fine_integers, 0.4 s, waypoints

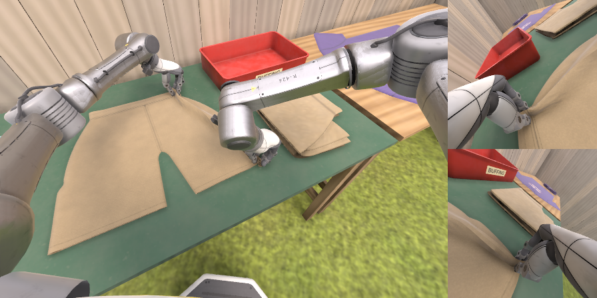R 518 -59 17, 0 1 -100, 65 -76 -1, 0, tips 16 37 134, 25 52 135, 5 54 135, -11 51 132. L 817 269 18, 1 0 -100, -65 76 0, 2, tips 16 -35 135, 24 -53 135, 6 -55 135, -11 -52 132. Base. Head 6 52. Camera 130 8 540, 62 6 -79, 10 -100 0
51794,-5856,1693,-29373,-10938,-66,0,1637,3722,13398,2482,5235,13515,458,5404,13467,-1110,5086,13165,81696,26887,1800,-10929,29405,-53,250,1592,-3490,13470,2410,-5258,13519,575,-5463,13525,-1101,-5150,13176,0,0,0,986,8997

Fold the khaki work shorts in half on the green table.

51450,-5493,1400,-29392,-10969,-26,0,2037,7022,11998,1979,3396,12629,521,4460,12961,-1111,5077,13164,81295,27336,1359,-10937,29420,-53,0,2061,-7018,12002,2003,-3356,12608,523,-4454,13021,-1101,-5112,13162,-6,11,1,982,8997
